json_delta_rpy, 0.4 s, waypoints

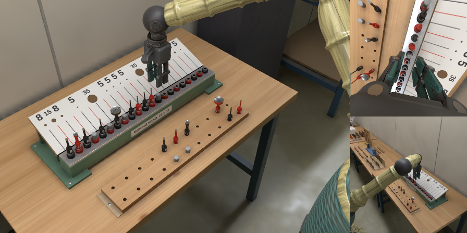R 824 -268 191, 1 1 -100, 97 -24 1, 30. Base. Camera 220 600 1043, 37 -61 -70, -85 -53 0

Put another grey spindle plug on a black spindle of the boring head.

{"arm": {"position": {"x": -53.6, "y": 50.5, "z": 28.6}, "rotation": {"roll": 0.5, "pitch": 0.1, "yaw": -0.7}}}
